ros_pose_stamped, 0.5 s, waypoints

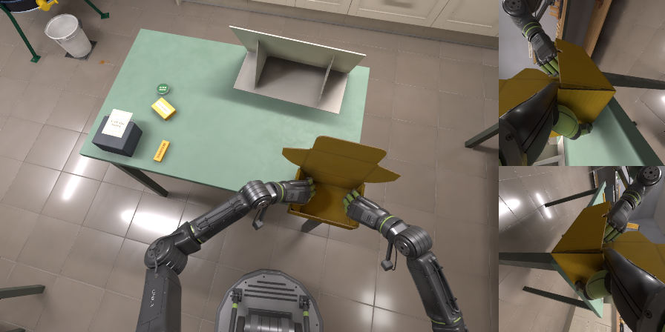R 498 -233 28, 60 -11 -79, 20 98 1, 6, tips 14 37 123, 21 58 124, 4 59 125, -13 59 121, -27 61 109. L 535 -51 21, 56 -17 -81, 22 97 -6, 34, tips 14 -21 125, 20 -71 126, 4 -68 125, -13 -65 122, -28 -66 109. Base. Camera 289 55 909, 33 7 -94, 9 -99 -4
right_pose: {position: {x: 0.4985, y: -0.2332, z: 0.0277}, orientation: {x: 0.096, y: 0.942, z: -0.027, w: 0.321}}
right_gripper: {position: 0.0061}
right_thumb: {thumb_x: 0.0141, thumb_y: 0.0375, thumb_z: 0.1234}
right_index: {index_x: 0.0208, index_y: 0.0583, index_z: 0.1244}
right_middle: {middle_x: 0.0042, middle_y: 0.0587, middle_z: 0.1245}
right_ring: {ring_x: -0.0126, ring_y: 0.0593, ring_z: 0.1211}
right_little: {little_x: -0.0273, little_y: 0.0615, little_z: 0.1087}
left_pose: {position: {x: 0.5353, y: -0.0510, z: 0.0207}, orientation: {x: 0.096, y: 0.948, z: -0.060, w: 0.299}}
left_gripper: {position: 0.0337}
left_thumb: {thumb_x: 0.0143, thumb_y: -0.0207, thumb_z: 0.1250}
left_index: {index_x: 0.0205, index_y: -0.0708, index_z: 0.1257}
left_middle: {middle_x: 0.0041, middle_y: -0.0679, middle_z: 0.1249}
left_ring: {ring_x: -0.0127, ring_y: -0.0645, ring_z: 0.1217}
left_little: {little_x: -0.0275, little_y: -0.0657, little_z: 0.1090}
base: {forward: 0.0000, left: 0.0000, turn_left: 0.000}

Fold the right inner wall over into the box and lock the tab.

right_pose: {position: {x: 0.4992, y: -0.2339, z: 0.0171}, orientation: {x: 0.094, y: 0.941, z: -0.030, w: 0.325}}
right_gripper: {position: 0.0057}
right_thumb: {thumb_x: 0.0153, thumb_y: 0.0375, thumb_z: 0.1233}
right_index: {index_x: 0.0208, index_y: 0.0593, index_z: 0.1244}
right_middle: {middle_x: 0.0042, middle_y: 0.0589, middle_z: 0.1247}
right_ring: {ring_x: -0.0125, ring_y: 0.0595, ring_z: 0.1210}
right_little: {little_x: -0.0272, little_y: 0.0620, little_z: 0.1087}
left_pose: {position: {x: 0.5336, y: -0.0469, z: 0.0298}, orientation: {x: 0.085, y: 0.976, z: -0.016, w: 0.200}}
left_gripper: {position: 0.0283}
left_thumb: {thumb_x: 0.0154, thumb_y: -0.0280, thumb_z: 0.1234}
left_index: {index_x: 0.0205, index_y: -0.0677, index_z: 0.1247}
left_middle: {middle_x: 0.0041, middle_y: -0.0689, middle_z: 0.1249}
left_ring: {ring_x: -0.0127, ring_y: -0.0649, ring_z: 0.1217}
left_little: {little_x: -0.0275, little_y: -0.0667, little_z: 0.1090}
